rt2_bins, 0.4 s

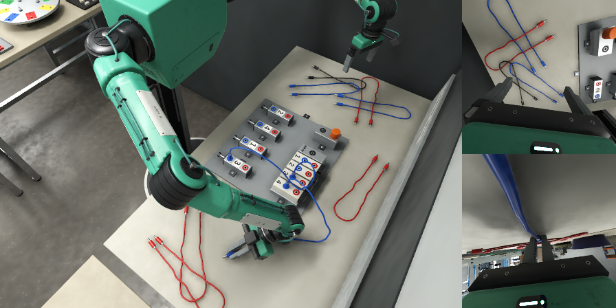R 558 -370 15, -46 -67 -58, 82 -57 1, 11. L 555 432 210, -1 0 -100, -39 -92 1, 110. Base. Camera 725 -598 956, -34 46 -82, 81 59 -1

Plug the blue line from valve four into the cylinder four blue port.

0 127 129 143 130 127 127 255 128 128 128 128 128 128 0 128 128 128
